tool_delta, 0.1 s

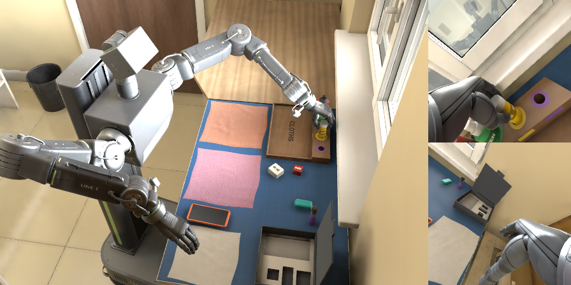R -141 1019 612, 0 100 0, 92 0 -38, 81, tips 13 -10 103, 18 89 104, 3 90 105, -11 90 102, -24 88 86. L 361 1159 1165, 16 99 -2, -97 16 18, 21, tips 13 -21 104, 17 -56 106, 3 -55 106, -10 -47 102, -23 -50 92. Base. Camera 1247, -3 72 69, 100 5 0

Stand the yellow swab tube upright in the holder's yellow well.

R500500500500500500500 L501502512500500500485t502482494i499513496m500506498r500499500l500500500 B500500500
